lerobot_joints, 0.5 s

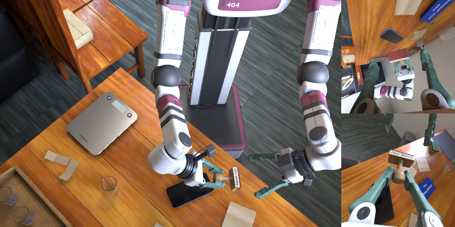R joints 38 13 70 62 -90 103, 552 -106 916, 10 76 -65, 99 -3 12, 21. L joints 44 0 67 52 -89 -74, 555 2 937, 6 -77 -63, 99 -3 12, 100. Torso joints 812. Camera 810 -270 1841, -46 3 -89, 5 100 1
{"right_j1.pos": 38.4, "right_j2.pos": 12.6, "right_j3.pos": 70.0, "right_j4.pos": 61.8, "right_j5.pos": -90.3, "right_j6.pos": 103.3, "right_grip.pos": 21, "left_j1.pos": 44.3, "left_j2.pos": -0.2, "left_j3.pos": 67.0, "left_j4.pos": 52.4, "left_j5.pos": -88.8, "left_j6.pos": -73.5, "left_grip.pos": 100, "t1.pos": 811.7}

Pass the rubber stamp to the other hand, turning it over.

{"right_j1.pos": 39.4, "right_j2.pos": 11.9, "right_j3.pos": 68.0, "right_j4.pos": 63.0, "right_j5.pos": -89.0, "right_j6.pos": 102.6, "right_grip.pos": 0, "left_j1.pos": 44.3, "left_j2.pos": -0.1, "left_j3.pos": 67.0, "left_j4.pos": 52.4, "left_j5.pos": -88.8, "left_j6.pos": -73.4, "left_grip.pos": 100, "t1.pos": 811.7}
